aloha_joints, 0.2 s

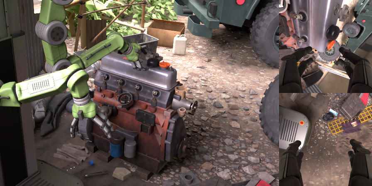R joints -35 -24 44 90 48 -119 57, 365 40 105, 11 23 -97, 93 32 18, 126, tips 18 -74 147, 18 74 147, -18 74 147, -18 -74 147. L joints 72 -13 10 113 16 -64 -142, 228 664 173, 24 78 -57, -16 61 77, 71, tips 18 43 147, 18 -44 146, -18 -44 146, -18 44 146. Torso joints 606. Camera 1099 -882 872, -45 77 -45, 85 52 5
[1.252, -0.234, 0.175, 1.968, 0.282, -1.112, -2.482, 0.57, 0.018, 0.043, 0.147, 0.018, -0.044, 0.146, -0.018, -0.044, 0.146, -0.018, 0.044, 0.146, -0.612, -0.427, 0.759, 1.574, 0.834, -2.081, 1.003, 1.00, 0.018, -0.074, 0.147, 0.018, 0.074, 0.147, -0.018, 0.074, 0.147, -0.018, -0.074, 0.147, 0.606]

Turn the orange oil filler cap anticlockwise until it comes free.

[1.252, -0.230, 0.197, 2.005, 0.307, -1.188, -2.459, 0.57, 0.018, 0.044, 0.147, 0.018, -0.044, 0.146, -0.018, -0.044, 0.146, -0.018, 0.044, 0.146, -0.611, -0.431, 0.769, 1.575, 0.839, -2.089, 1.006, 1.00, 0.018, -0.074, 0.147, 0.018, 0.074, 0.147, -0.018, 0.074, 0.147, -0.018, -0.074, 0.147, 0.587]
